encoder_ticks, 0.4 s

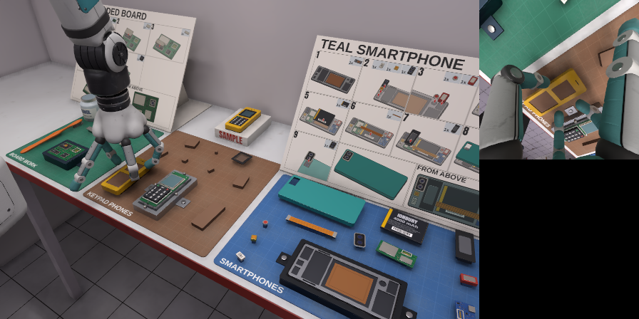R joints 1 38 124 1 18 101, 474 -7 31, 1 0 -100, -23 -97 -1, 59, tips 0 -37 140, 113 -36 129, 22 30 139, -22 30 139, -113 -36 129. Torso joints 693. Camera -36 -399 472, 78 22 -58, 26 -96 -1
2062,2475,3459,2058,2252,3199,59,0,-37,140,113,-36,129,22,30,139,-22,30,139,-113,-36,129,693

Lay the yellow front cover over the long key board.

2063,2494,3454,2060,2238,3196,59,0,-37,140,113,-36,130,22,30,139,-22,31,139,-113,-36,129,693
